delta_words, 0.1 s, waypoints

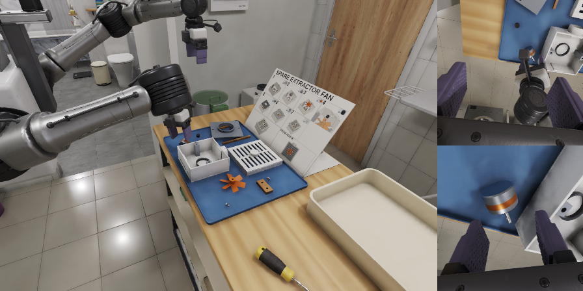R -146 514 805, 17 98 -8, 88 -19 -43, 57. L -84 249 951, 0 100 0, 43 0 -90, 94. Base. Camera 598, 0 57 82, 100 -1 0

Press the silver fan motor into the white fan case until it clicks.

R right 5 down 50 away 10 ccw 7 open 13 L right 0
